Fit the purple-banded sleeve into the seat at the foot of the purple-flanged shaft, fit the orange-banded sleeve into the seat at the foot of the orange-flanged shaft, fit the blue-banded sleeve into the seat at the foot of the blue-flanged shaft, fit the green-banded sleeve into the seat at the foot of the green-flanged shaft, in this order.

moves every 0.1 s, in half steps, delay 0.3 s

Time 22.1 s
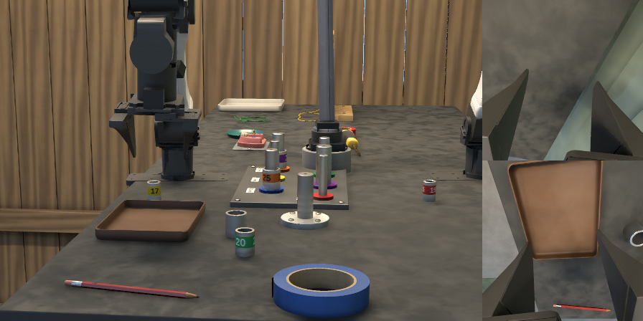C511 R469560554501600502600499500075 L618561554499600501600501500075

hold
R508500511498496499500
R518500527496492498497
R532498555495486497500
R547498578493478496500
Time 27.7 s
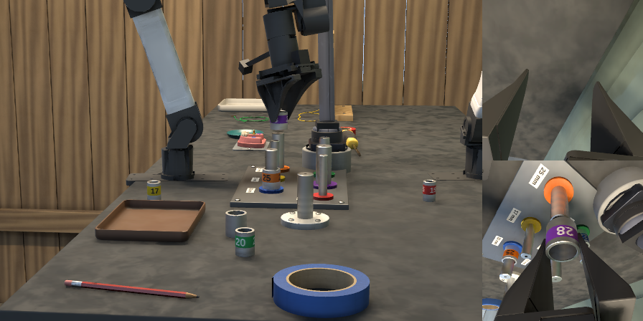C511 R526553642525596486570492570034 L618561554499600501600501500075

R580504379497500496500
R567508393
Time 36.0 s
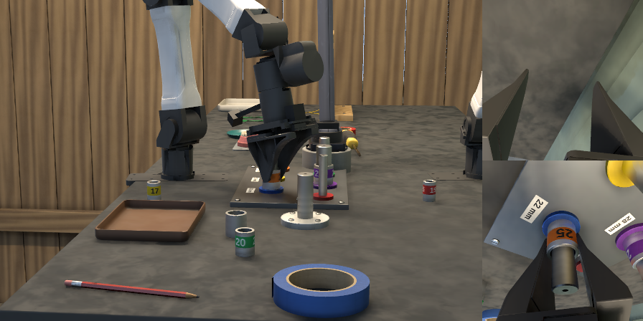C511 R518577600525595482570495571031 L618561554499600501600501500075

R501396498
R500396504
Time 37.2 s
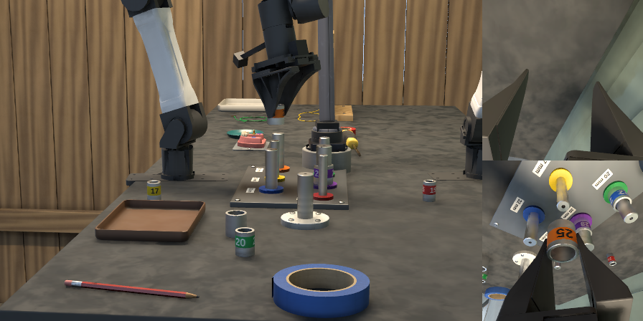C511 R522553629525596485570493571031 L618561554499600501600501500075

R502516548501500498500
R501514528
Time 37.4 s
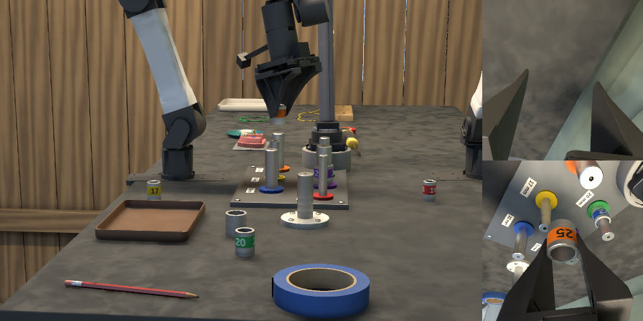C511 R523554639524596486570493571031 L618561554499600501600501500075

hold
R502504505
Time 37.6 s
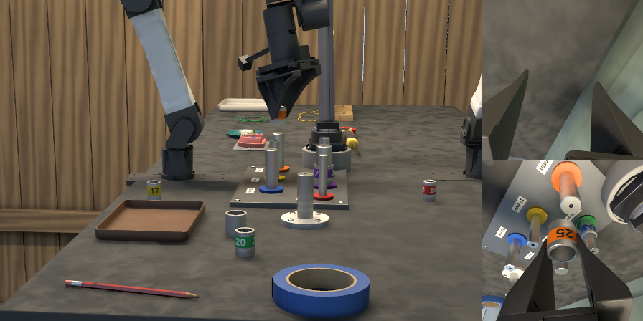C511 R523556644524596487570492571031 L618561554499600501600501500075

hold
hold
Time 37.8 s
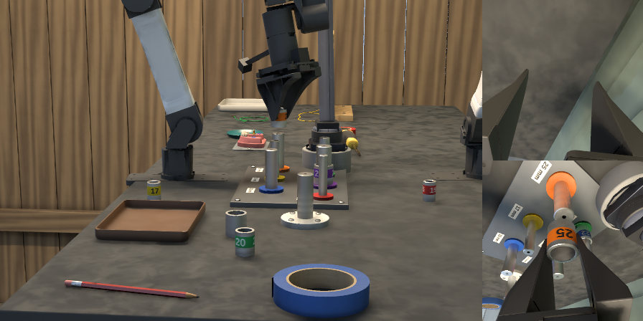C511 R523557645524596487570492571031 L618561554499600501600501500075

R501504503
R502508505
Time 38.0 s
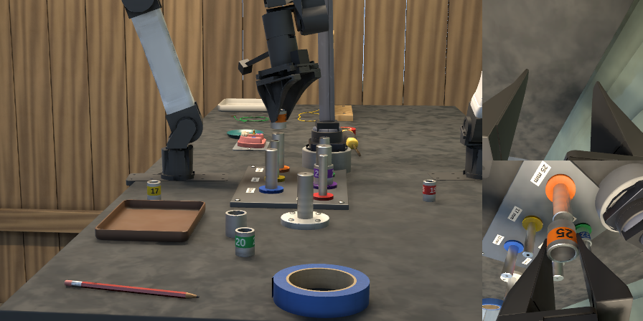C511 R523557645524596487570492571031 L618561554499600501600501500075

R501508507
R502508505
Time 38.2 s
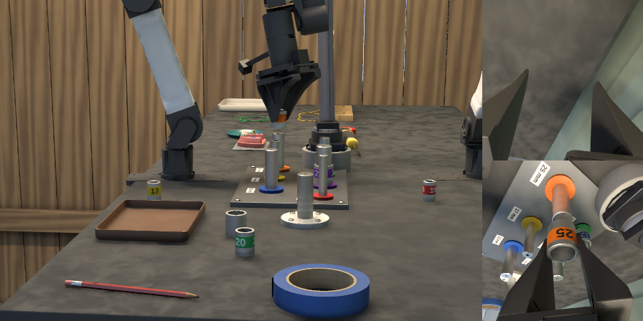C511 R523557645524596487570492571031 L618561554499600501600501500075

R503508504
R504510502
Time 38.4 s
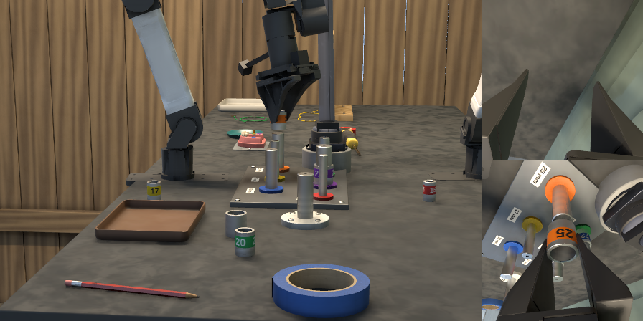C511 R523558646524596486570492571031 L618561554499600501600501500075

R502514501
R503516499
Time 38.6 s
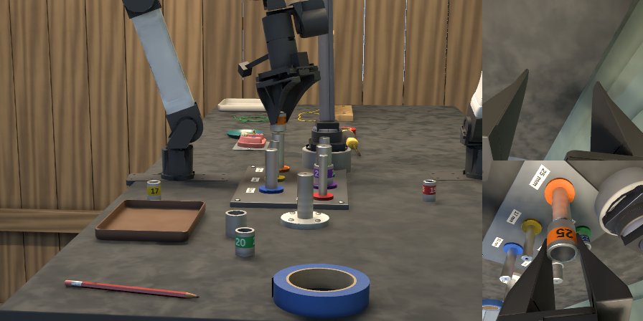C511 R523559647524596487570492571031 L618561554499600501600501500075

R503514499
hold
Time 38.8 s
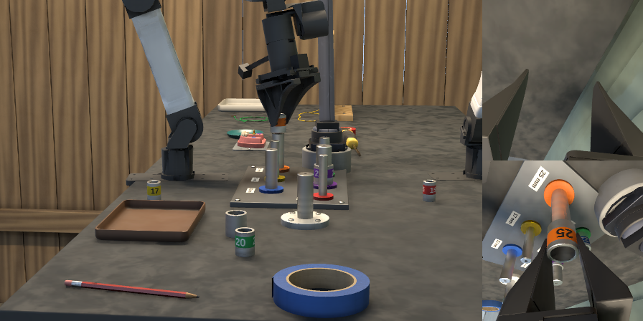C511 R523560647524596487570492571031 L618561554499600501600501500075

hold
hold
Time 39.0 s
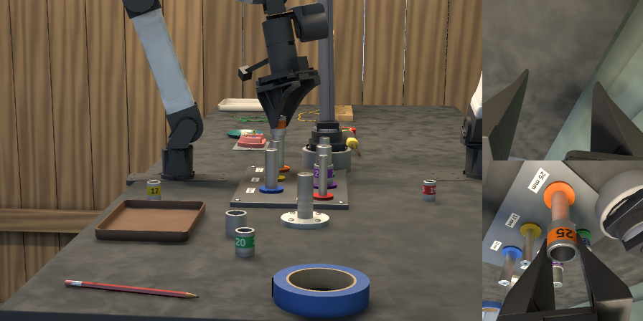C511 R523562647524596487570492571031 L618561554499600501600501500075

R502516501
R504532502
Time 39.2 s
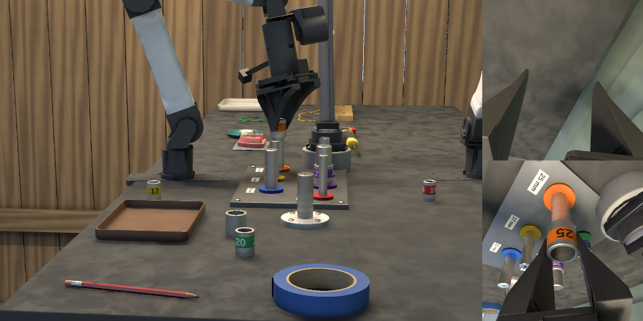C511 R523562647524596487570492571031 L618561554499600501600501500075

R504548502
R502556501
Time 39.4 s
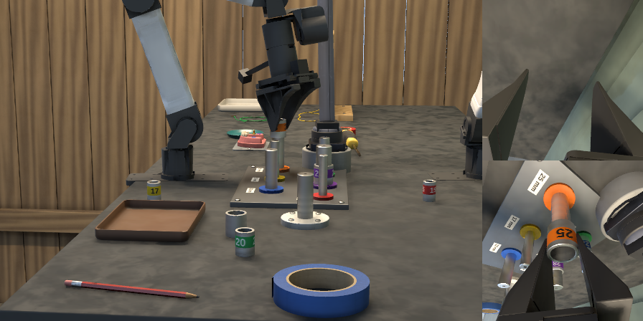C511 R523563647524596486570492571031 L618561554499600501600501500075

R502564501
R504572502
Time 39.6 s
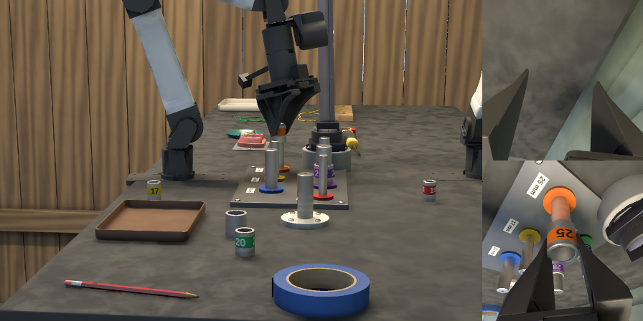C511 R523566647524596486570492571031 L618561554499600501600501500075

R502564501
R502556501
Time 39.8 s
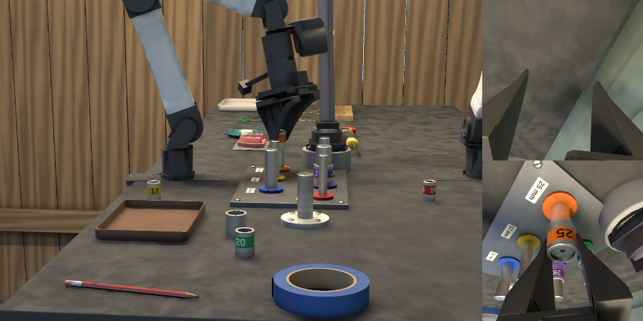C511 R523570647525596486570492571031 L618561554499600501600501500075

R502536501
hold
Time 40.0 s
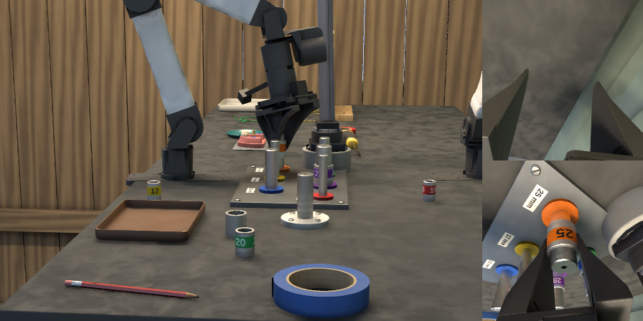C511 R523576647525596486570492571031 L618561554499600501600501500075

R502516501
hold
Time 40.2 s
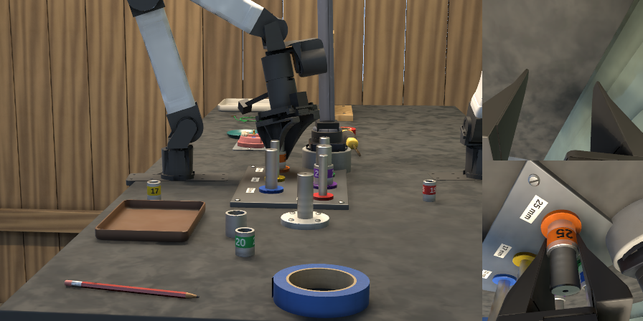C511 R523577647525596486570492570031 L618561554499600501600501500075

R502514501
R502504501
R504496502499500497519
R504494502
hold
R504494502
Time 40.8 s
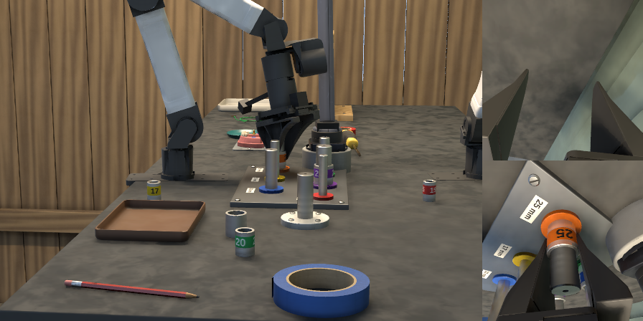C511 R523577647525596486570492571035 L618561554499600501600501500075

hold
hold
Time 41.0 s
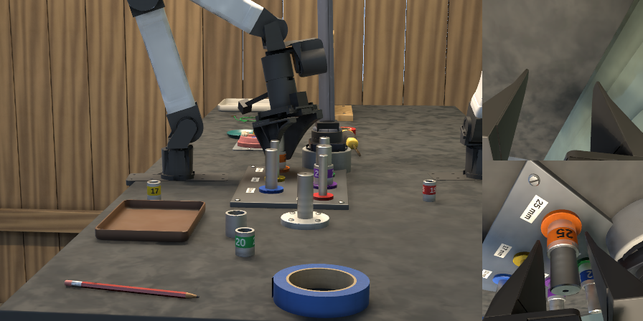C511 R523577647525596486570492571050 L618561554499600501600501500075

R503476499
R504452497
R503420495
R507400490
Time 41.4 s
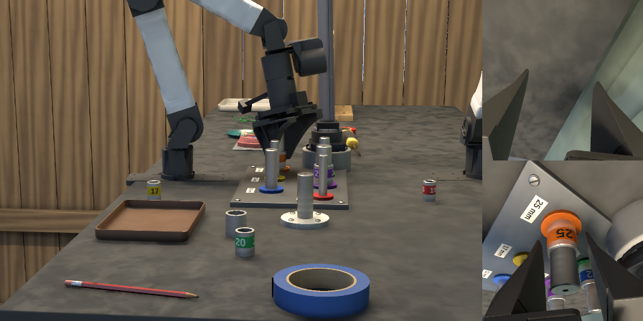C511 R523577647525596486570492571050 L618561554499600501600501500075

R530408473500504500500
R561430457501508503500
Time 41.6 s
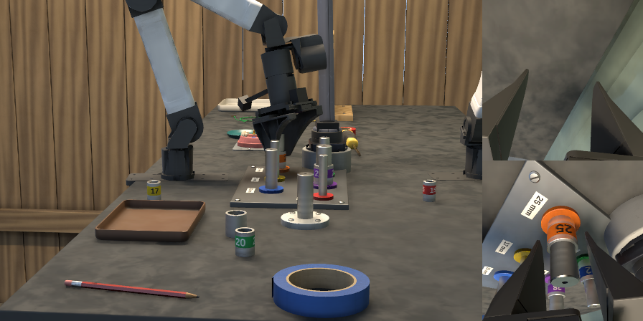C511 R523573647526596486570491570050 L618561554499600501600501500075

R588464442501510503500
R603492436501510503497
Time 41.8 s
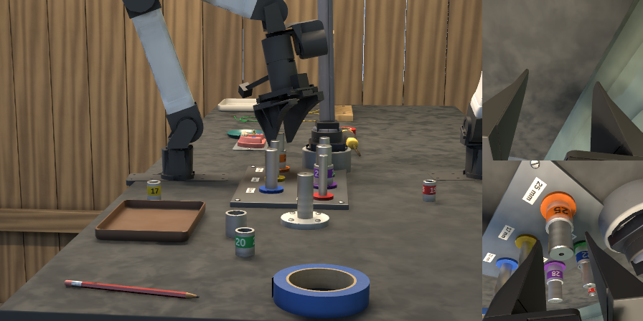C511 R525562645526595486571491570050 L618561554499600501600501500075

R587530441501510503500
R564564454501508503500
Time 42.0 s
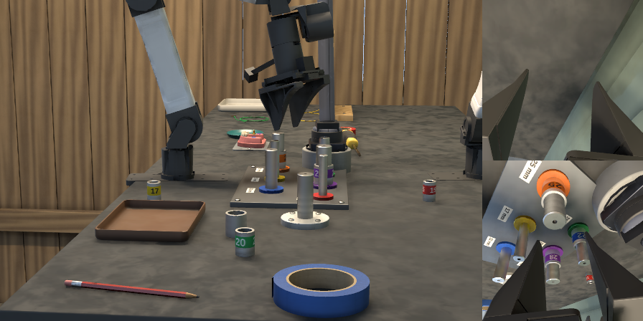C511 R530558642525596485572491569050 L618561554499600501600501500075

R536586474
R520592488
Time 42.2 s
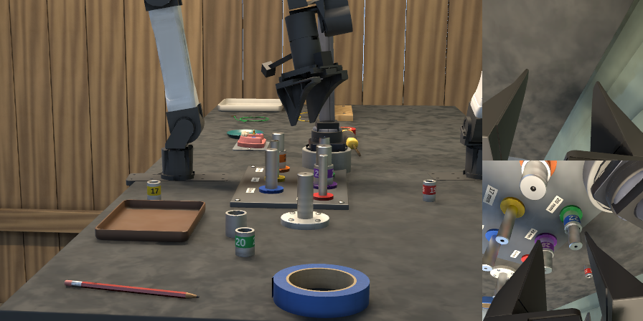C511 R539558636524596485574492567047 L618561554499600501600501500075

R505580498
R500560500
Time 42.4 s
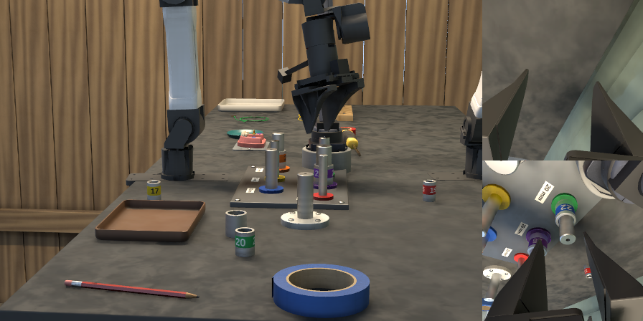C511 R543564633523596485576492565047 L618561554499600501600501500075

R498536499
hold
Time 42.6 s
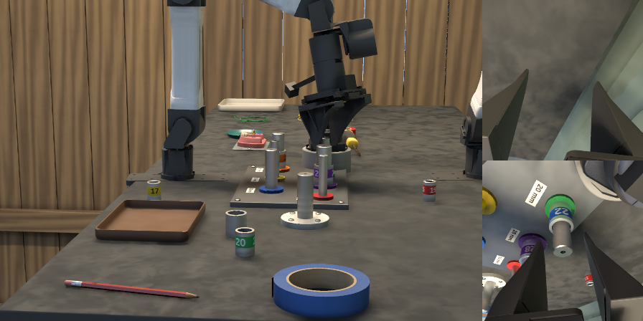C511 R545573632523596484576492565047 L618561554499600501600501500075

hold
hold
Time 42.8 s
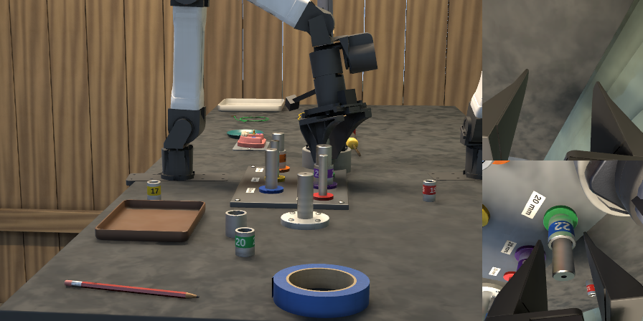C511 R545576632523596484576492565047 L618561554499600501600501500075

R499506502502500501460
R499506502502500501460
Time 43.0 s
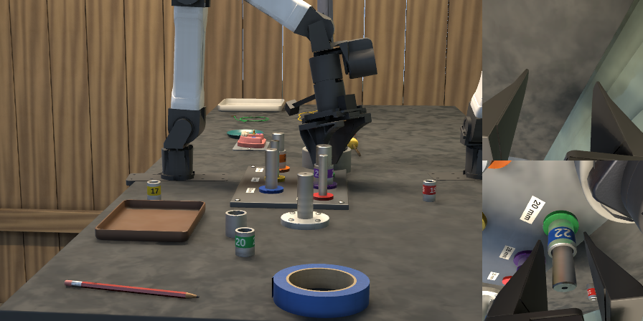C511 R545577632523596484576492565047 L618561554499600501600501500075

R498506499499500502460
R498506499499500502490
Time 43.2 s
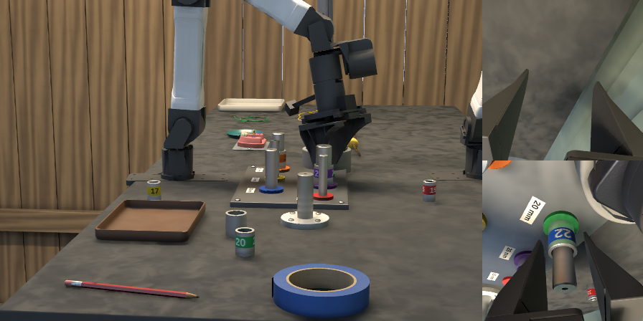C511 R545577632524596485576492565032 L618561554499600501600501500075

R498500499499502502490
R501478498500500500490
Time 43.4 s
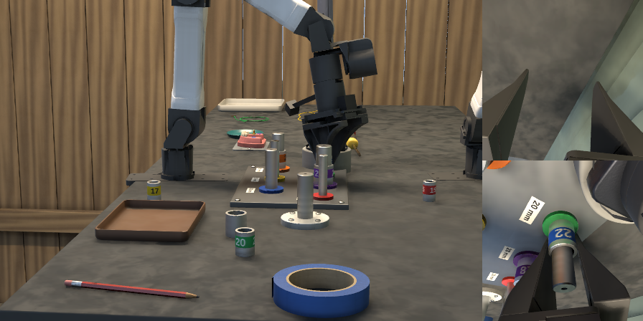C511 R545577632524596484576492565028 L618561554499600501600501500075

R503448495501500498500
R506416497500500496500
R505396496
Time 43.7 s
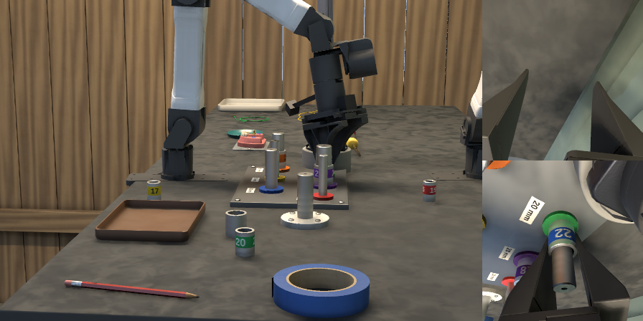C511 R545577632523596484576492564028 L618561554499600501600501500075

R500390496
R494394490
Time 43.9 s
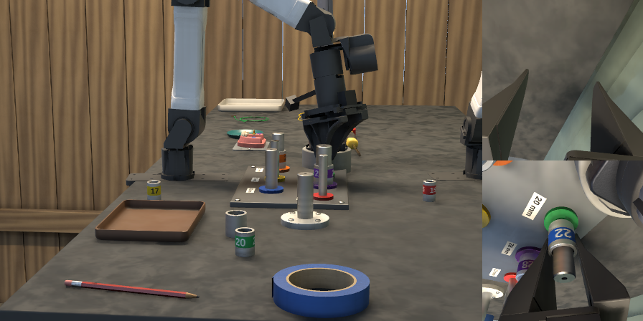C511 R545571632523596484576492564028 L618561554499600501600501500075

R469422464499500497500
R442454434498500499500
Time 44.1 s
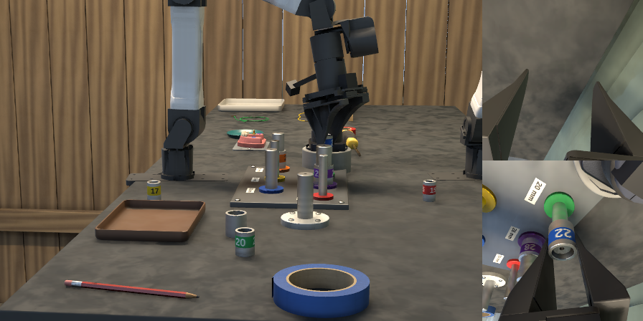C511 R545560631524596485576492564028 L618561554499600501600501500075

R423480409496500498500
R421494396495500497500
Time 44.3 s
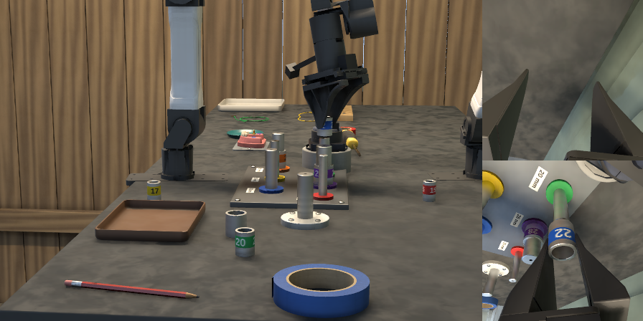C511 R544555630524596484576491564028 L618561554499600501600501500075

R416502393495500497500
R417506399495500497500
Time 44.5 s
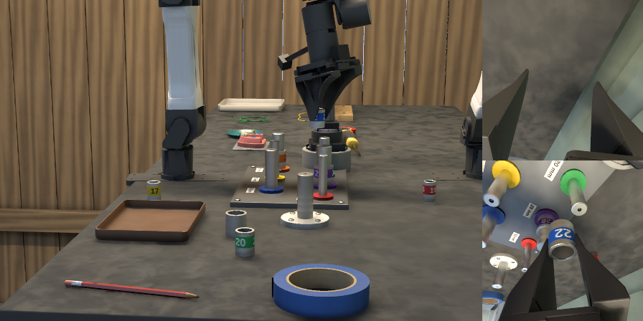C511 R537553622524596483576492564028 L618561554499600501600501500075

R429512416
R446516438496500498500
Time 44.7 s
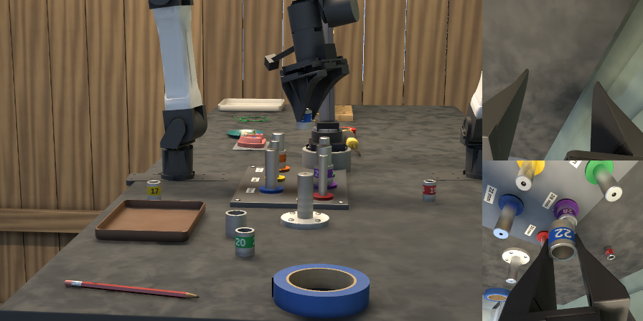C511 R530553613524595482576493564028 L618561554499600501600501500075

R467516460
R482512477498500499500
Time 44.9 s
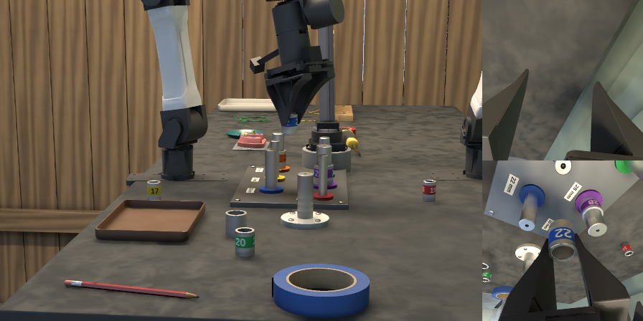C511 R523554605524595481576493564028 L618561554499600501600501500075

R492506489
hold
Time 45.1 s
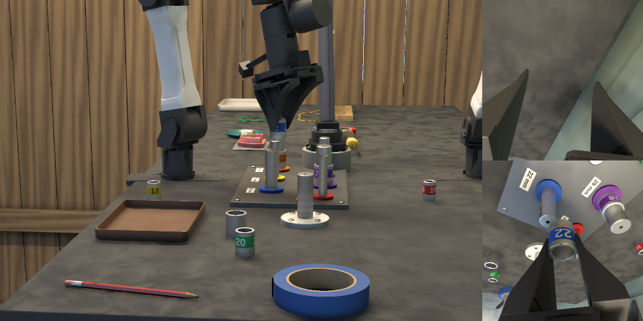C511 R520556601524595480576494564028 L618561554499600501600501500075

hold
hold
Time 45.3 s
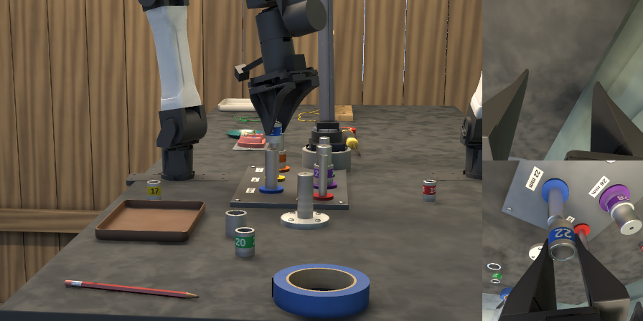C511 R519557600524595480576494564028 L618561554499600501600501500075

R499502497
R498506495
R497508494
R498506495499498497500
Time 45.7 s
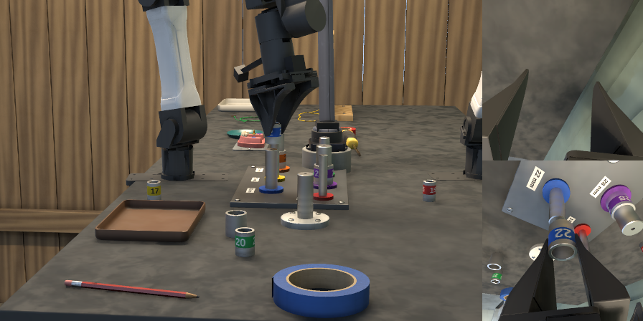C511 R519557600524595480576494564028 L618561554499600501600501500075

R499506497
R501508498
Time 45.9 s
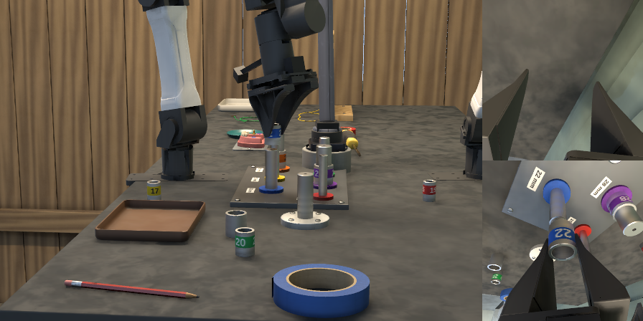C511 R518558599524595480576494564028 L618561554499600501600501500075

R502514501
R503516499
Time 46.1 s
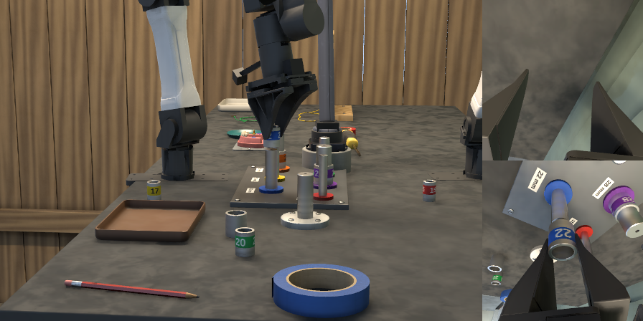C511 R518559599524595480576494565028 L618561554499600501600501500075

R503512499
hold
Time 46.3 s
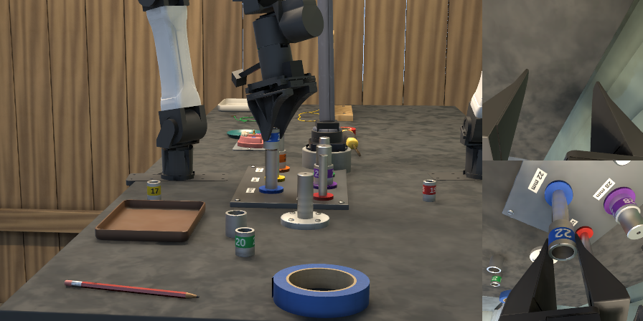C511 R518560599524595480576494565028 L618561554499600501600501500075

hold
hold
